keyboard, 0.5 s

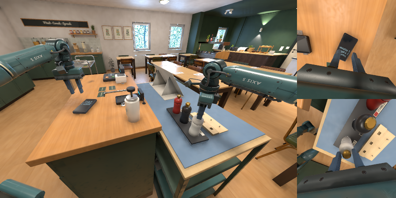R 243 299 367, 1 100 0, 48 -1 88, 34. L -386 235 481, 1 100 1, -98 1 -20, 34. Base. Camera 1309, 0 51 86, 100 0 0

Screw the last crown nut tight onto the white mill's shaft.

R> k1 q59
